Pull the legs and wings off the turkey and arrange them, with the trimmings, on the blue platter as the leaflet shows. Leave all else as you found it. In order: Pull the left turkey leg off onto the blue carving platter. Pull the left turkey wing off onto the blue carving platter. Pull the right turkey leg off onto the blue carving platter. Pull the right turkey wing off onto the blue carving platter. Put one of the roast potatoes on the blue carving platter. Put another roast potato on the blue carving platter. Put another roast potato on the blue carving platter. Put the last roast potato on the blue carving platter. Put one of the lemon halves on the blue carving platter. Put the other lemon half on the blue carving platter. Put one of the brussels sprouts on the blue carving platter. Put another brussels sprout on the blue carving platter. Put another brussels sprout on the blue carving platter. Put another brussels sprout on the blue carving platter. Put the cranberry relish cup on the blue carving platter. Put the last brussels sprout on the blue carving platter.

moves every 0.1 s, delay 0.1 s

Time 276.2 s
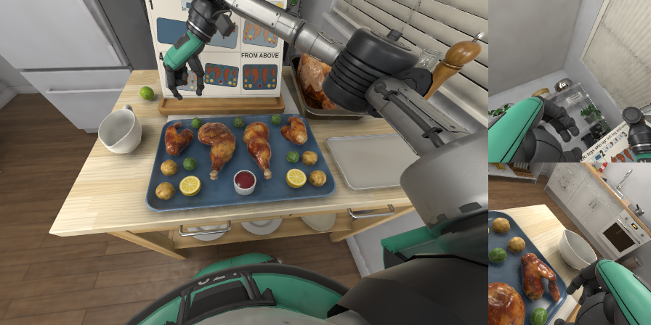C555 R466569356499600500409500459023t515520624i515573626m506544574r490540566l478540559e549534317 L439510338545550574475586457014t515468624i524438625m506439625r490460566l479461560e376525218 E486549

R500467499l501499501
R500481499
R501492500
hold
R500500500
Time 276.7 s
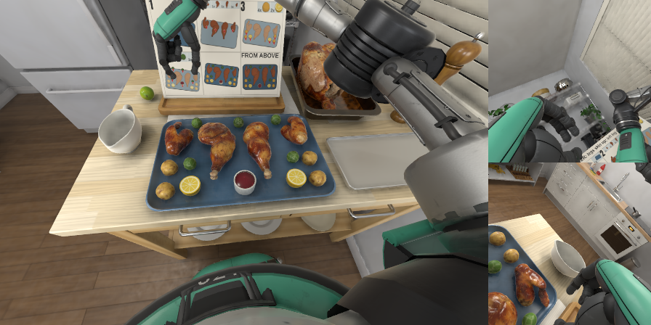C555 R466560356500600500409500459023t515520624i515573626m506544574r490540566l479539560e548530316 L439511338545550574475586457014t515468624i524438625m506439625r490460566l478461560e376525218 E486549

hold
hold
hold
hold
hold
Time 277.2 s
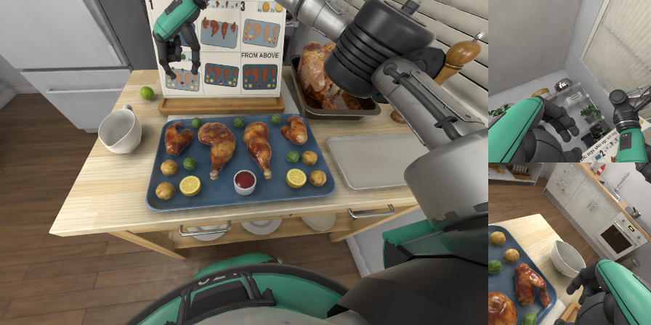C555 R466560356500600500409500459023t515520624i515573626m506544574r490540566l479539560e547530316 L439511338545550574475586457014t515468624i524438625m506439625r490460566l478461560e376525218 E486549

hold
hold
hold
hold
hold
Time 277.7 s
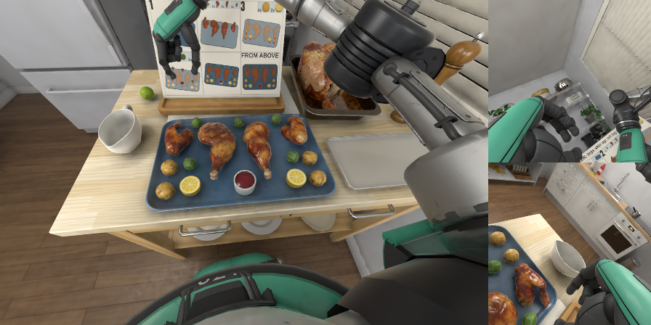C555 R466560356500600500409500459023t515520624i515573626m506544574r490540566l479539560e547530316 L439511338545550574475586457014t515468624i524438625m506439625r490460566l478461560e376525218 E486549

done
